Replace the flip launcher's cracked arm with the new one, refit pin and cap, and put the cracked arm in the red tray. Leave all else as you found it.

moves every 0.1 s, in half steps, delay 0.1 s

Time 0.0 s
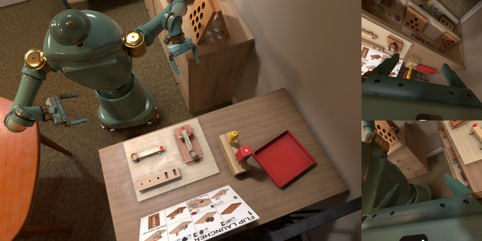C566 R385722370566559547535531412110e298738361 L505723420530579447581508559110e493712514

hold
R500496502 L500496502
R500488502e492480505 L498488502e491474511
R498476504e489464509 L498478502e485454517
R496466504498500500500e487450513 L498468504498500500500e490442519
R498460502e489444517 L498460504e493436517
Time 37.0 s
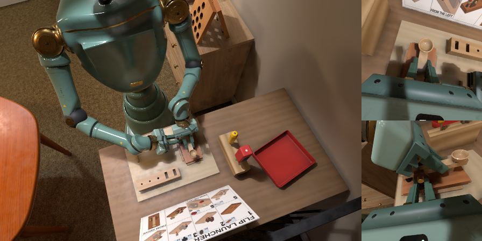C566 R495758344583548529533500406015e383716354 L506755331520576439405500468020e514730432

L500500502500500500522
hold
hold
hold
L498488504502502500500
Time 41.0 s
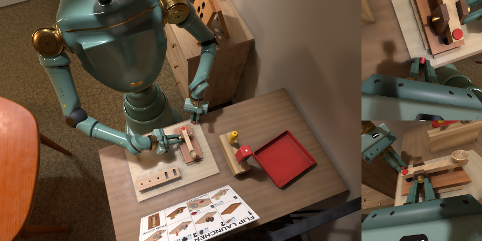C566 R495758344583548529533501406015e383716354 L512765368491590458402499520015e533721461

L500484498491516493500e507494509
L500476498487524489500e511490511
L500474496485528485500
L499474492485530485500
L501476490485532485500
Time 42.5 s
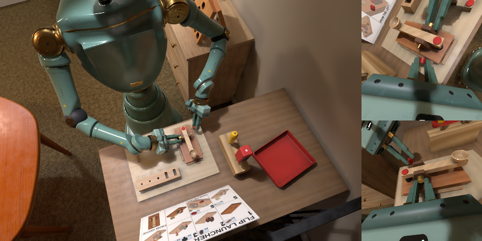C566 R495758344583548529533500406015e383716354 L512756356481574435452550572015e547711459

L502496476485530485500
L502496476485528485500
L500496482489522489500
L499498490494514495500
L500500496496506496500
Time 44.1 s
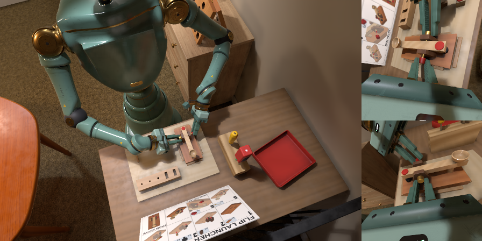C566 R495758344583548529533501406015e383716354 L510755349474569432475563573015e549709454

hold
hold
R504498502 L494500499
R506498503 L488500497
R508500503 L488498497
R510500503 L486498497
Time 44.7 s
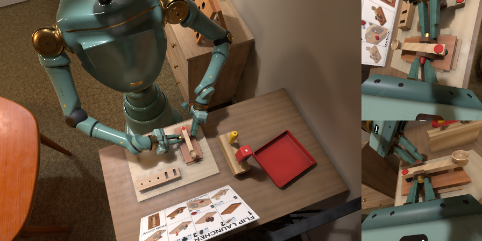C566 R495758344583548529533500406015e384716354 L509755349475569432475563573015e548711453

hold
R510498505
hold
hold
R504498502 L494500500
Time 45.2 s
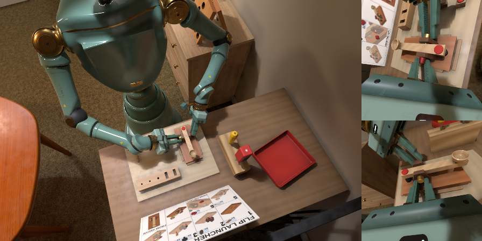C566 R495758344583548529533500406015e384716354 L509755349476569432475563573015e548711453

R498498500 L500498502
L502500502
R498500500
hold
hold
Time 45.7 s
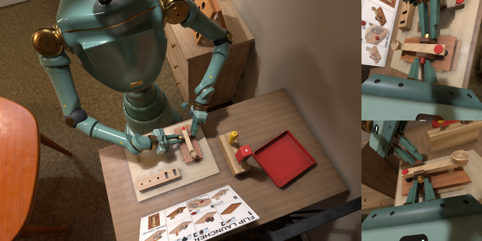C566 R495758345583548529533500406015e383716354 L509755349474569432475563573015e548710453

hold
R500500500500500500526 L500498502500500500525
hold
R500498500
hold
hold
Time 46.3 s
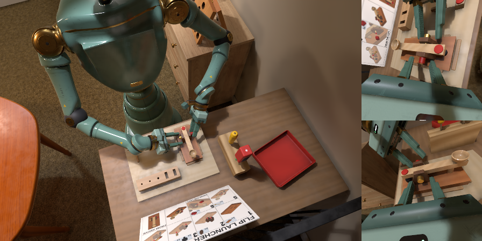C566 R495758344583548529533500406041e384716354 L509755349474569432475563573040e548710454

hold
R480488496 L503482508e503496508
R459476487 L503464514
R434466483 L493450515504502502500
R420462485 L479446510511502507500
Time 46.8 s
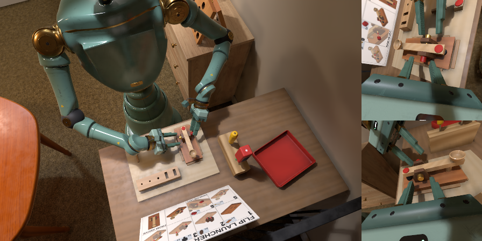C566 R491756343583548529533500406041e379715353 L509752350474569432475563573040e549709455

R409464488500502502500 L460450497519504512500
R403466490500506502500 L441460487526504518500
R401470494500506504500 L422476480530504520500
R401470494500504504500 L410492479530504520500
R401468494500504504500 L404508482526506518500
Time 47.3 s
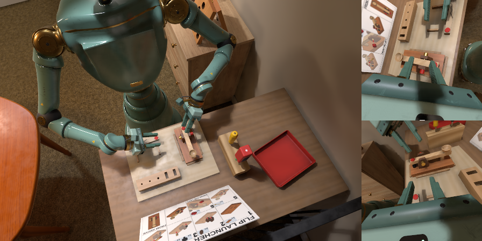C566 R468747340583550526529500404041e355710352 L498741349464576446470546584040e551708443

R399470496500504504500 L400520484523504516508e446536430
R399470496500504502500 L399530486521504514500e439538439
R399470496500506502500 L399534486521504514500e437532443
R401470496500506504500 L401534486519502514500e437528447
R401468494500504504500 L403534488519502512500e434524451
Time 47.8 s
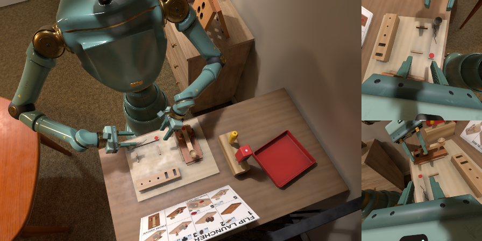C566 R439738338582553521524501403041e328695360 L470748344450580466469520593048e534718421

R401470494500504504500 L405534488519502512500e432520455
R401470494498504504500 L411530489517502513500e434514459
R403470494498504504500 L431524492513502509500e449510470
R409472496500504502500 L455514494508500505500
R429478496500504502500 L478506498504500504500
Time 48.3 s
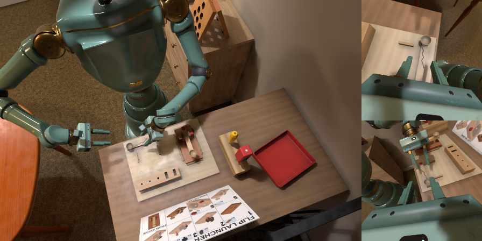C566 R413730336581556516519501402041e312675368 L448756341442579479470503595048e519721412

R454486498
R478492500
hold
hold
R500500500
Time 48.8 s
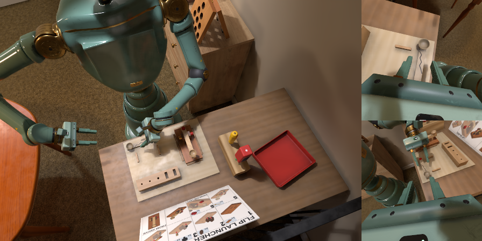C566 R405728336581557515518501402041e309668370 L446756341441578480469501595048e519722412

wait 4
R500500502
hold
hold
hold
L494512499500500500494
L486524495498498500489
L479528494
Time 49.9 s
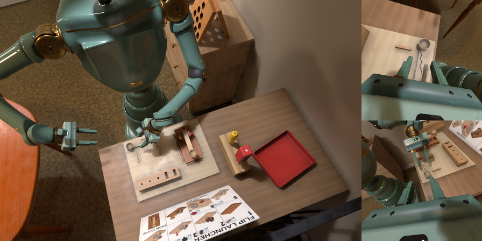C566 R405728336581557515518501402041e309669370 L445759340441578479469502595037e517722412

L479528494
L482526496
L486520497
L490514499
L494510499
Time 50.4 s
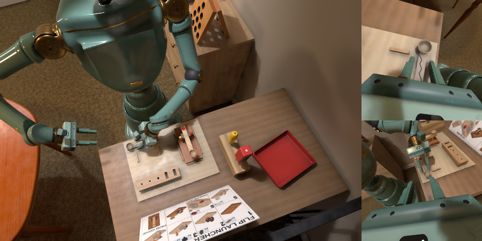C566 R405728336581557515518501402041e309669370 L441764339441578479469502595037e513724411

hold
L498500500
L498500500500500500463
hold
hold
hold
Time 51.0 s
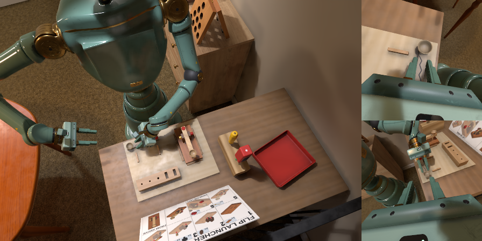C566 R405728336581557515518501402041e309669370 L440765339441578479469502595020e512724411

hold
hold
L500482500
L504462500500498500500
L526444500500490500500
L550436502500480500500
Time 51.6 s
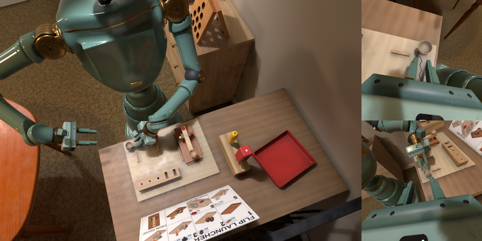C566 R405728336581557515518501402041e309669370 L441760339441578478467502594020e513723411

R500500502 L573432504500470502500
L587434505500464502500e555492536
L593436506500462502500e555490538
L595438504500462500500e555486534
L597440504502462500500e557480531
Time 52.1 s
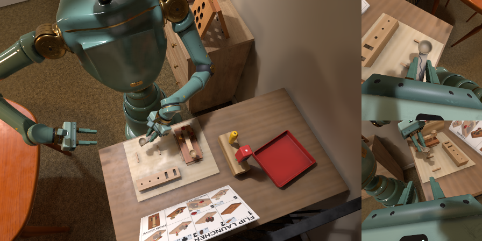C566 R405728336581556515518501402041e309669370 L464742340451577460439502579020e529720419

L599440504502462502500e555476530
L599440506500462502500
L599442508500462500500
L601444508500462500500
L603444505500460502500
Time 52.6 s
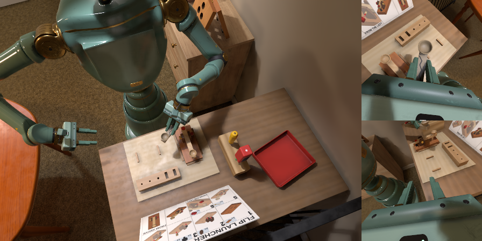C566 R405728336581556515518501402041e309669370 L489727342466577446416501554020e544712427

L605446505500460502500e547462530
L605448507500464500500e543462531
L605452509500470500500
L605456509500474500500
L605460509500480500500
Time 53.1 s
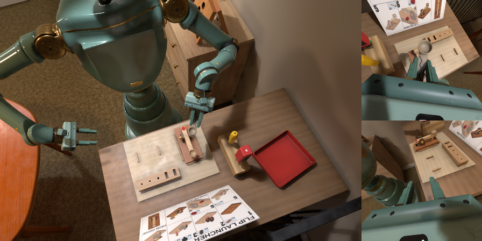C566 R405728336581556515518501402041e309669370 L513715344481577439404500529020e553704434

L607462509500484500500e533454539
L607468511500488500500e525460540
L607476511500490500500
L609482511500492500500
L609490509500492500500
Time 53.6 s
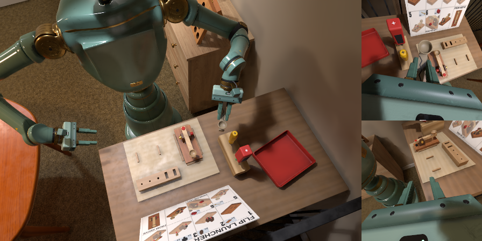C566 R405728336581557515518501402041e309669370 L544707346489577437401499516020e563690447

L611500509500492500500e506484524
L609512509500492500500e501496516
L607526509500492500500e499504510
L601538508500492498500e494512502
L595552506500492498500
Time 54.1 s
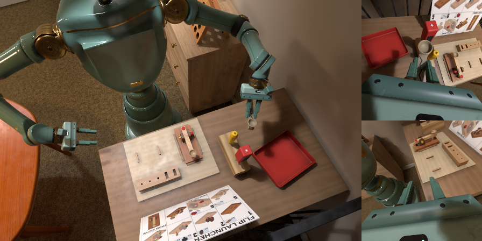C566 R405728336581557515518501402041e309669370 L572711348493577437400499510020e563689451

L587560505500490500500
L572566502502492500500
L560564501502494498500
L542550501500494498500
L526534502
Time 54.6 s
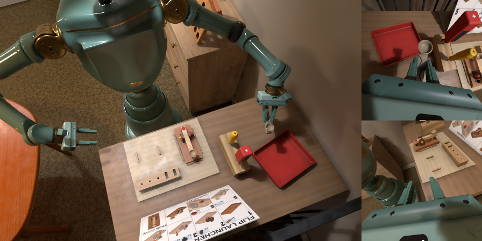C566 R405728336581557515518501402041e309669370 L591726349497577436400499504020e560695448

L512516501
hold
hold
hold
hold
B501501499
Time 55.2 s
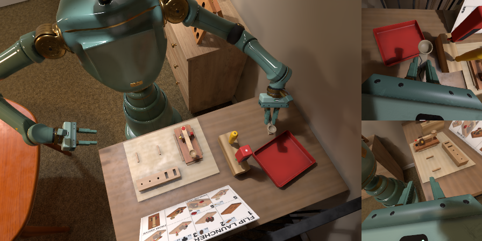C566 R405728336581557515518501402041e309669370 L593728349498577436400499503020e560696447

B504506494
B510514485
B518524475
B524532468
B526536463
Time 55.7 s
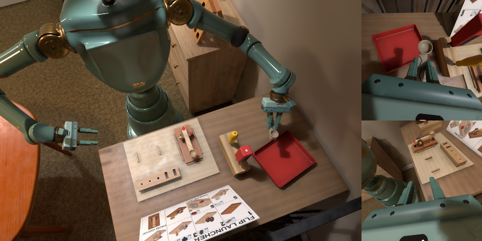C566 R408728335582556511513501401041e316669375 L596727338494577436400500508020e571696435

B526536463
B524532466
B520526473
B513517482
hold
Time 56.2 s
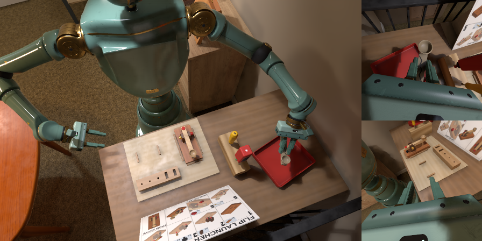C566 R416728331582557502501501400041e327669382 L603728312487577438402499520020e587696414

hold
hold
hold
hold
hold
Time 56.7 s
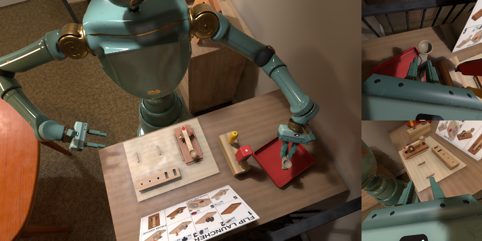C566 R416728331582557501500501400041e328669382 L603728311487577438402499520020e588696414

hold
hold
hold
L510520503
L519540506
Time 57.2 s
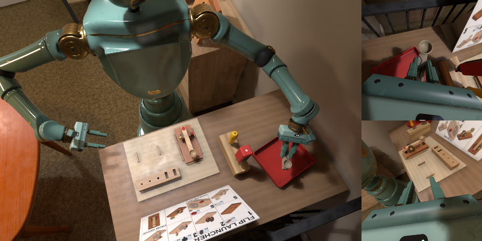C566 R416728331582557501500501400041e327668382 L603728311487577438402499520020e587696414

L527562510
L533574511
L537580511
L535580511500498498500
L529576510
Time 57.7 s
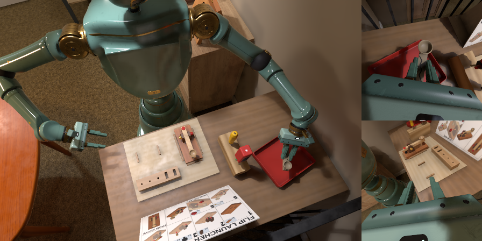C566 R416728331582557501500501400041e327668382 L611746314486577438402499521020e583702411

L523572508
L512566505
L504558502
L500540500
L498526502
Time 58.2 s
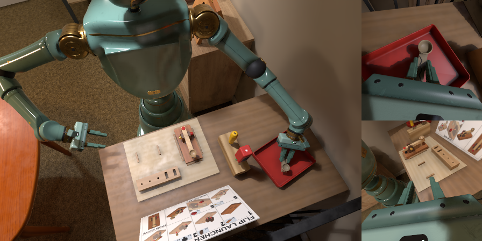C566 R416728331582557501500501400041e327668382 L615763315487577438402500520020e578705405

L500514500
L500508500
hold
hold
hold
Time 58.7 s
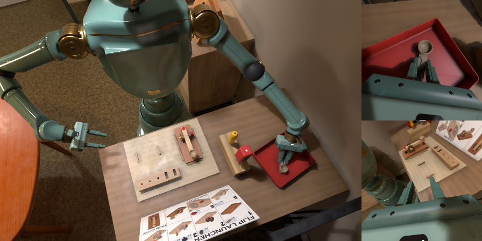C566 R416728331582557501500501400041e327669382 L615766315488577438402500520020e578706404

hold
hold
L500502500
L500506500
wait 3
L500504502500500502522
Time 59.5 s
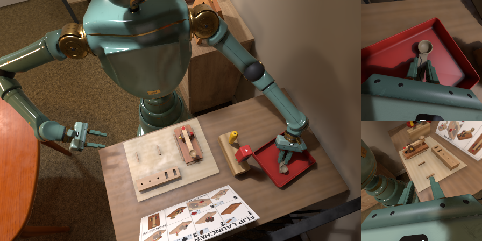C566 R416728332582557501500501400041e327669382 L615766315488577438402500520020e577706403

hold
hold
L498504500
L500494502
L500476506
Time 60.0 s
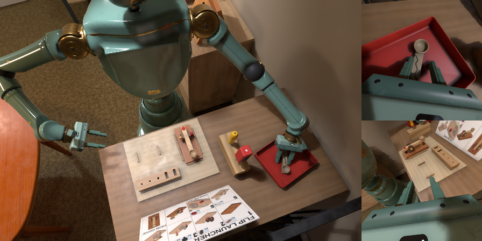C566 R416728332582557501500501400041e327669382 L615766315487577438402500520042e578706403

L503452510
L503432514
L506422522
L509416533
L509414541498500500500
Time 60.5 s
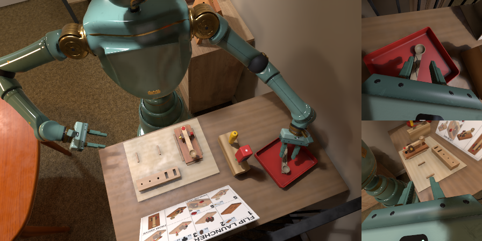C566 R416728331582557501501501400041e327669382 L616752319488577438402500519042e582703412

L510416543
L507428540
L506448528
L503470516
hold
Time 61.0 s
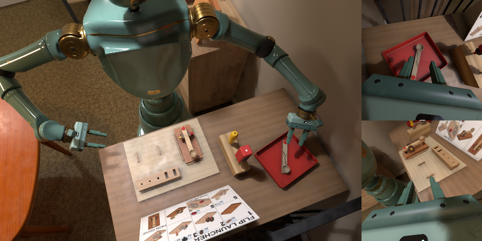C566 R416728332582557501500501400041e327669382 L618734328487577437402500519042e590693426

L500496502
hold
hold
hold
hold
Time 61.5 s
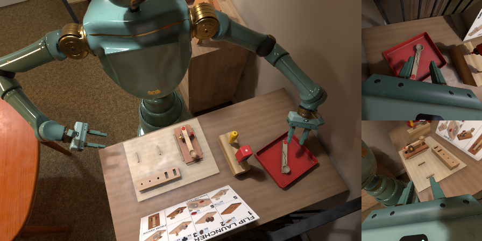C566 R416728331582557501500501400041e327669382 L618734328487577437402500520042e590693426

hold
hold
hold
hold
hold
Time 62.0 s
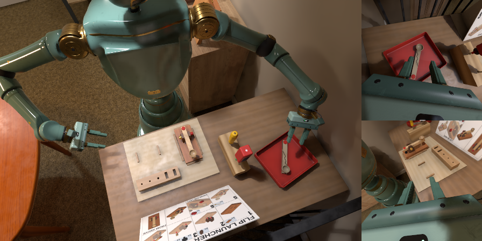C566 R416728331582557501500501400041e327669382 L618734328487577437402499520042e590693426

done
